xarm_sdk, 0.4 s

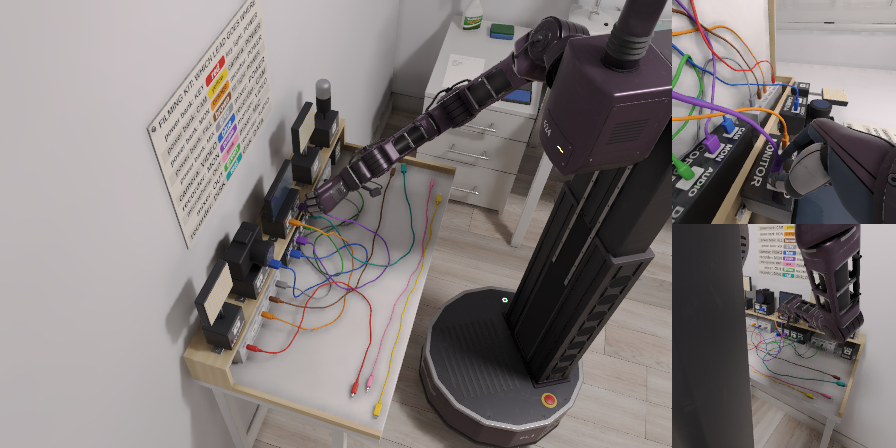R 603 -166 940, 69 -39 -61, 55 83 9, 6, tips 13 25 104, 13 51 105, 6 37 59, -8 34 53, -17 32 49. Base. Camera 717 762 2048, -12 -61 -78, -98 20 0
arm.set_servo_cartesian([603.0, -166.1, 940.2, 171.2, 52.2, 139.5])
arm.set_gripper_position(65)
arm.move_thumb(12.9, 25.2, 104.2)
arm.move_index(13.0, 51.3, 105.0)
arm.move_middle(5.6, 36.6, 58.8)
arm.move_ring(-8.1, 34.2, 52.5)
arm.move_little(-17.4, 31.8, 48.7)
base.move(0.0, 0.0, 0.0)

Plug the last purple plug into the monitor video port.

arm.set_servo_cartesian([607.8, -171.4, 941.0, 171.8, 52.3, 141.9])
arm.set_gripper_position(0)
arm.move_thumb(16.9, 60.6, 85.1)
arm.move_index(19.7, 18.5, 85.2)
arm.move_middle(5.6, 37.0, 54.5)
arm.move_ring(-8.1, 34.4, 49.7)
arm.move_little(-17.1, 31.9, 45.8)
base.move(0.1, -0.1, 0.0)
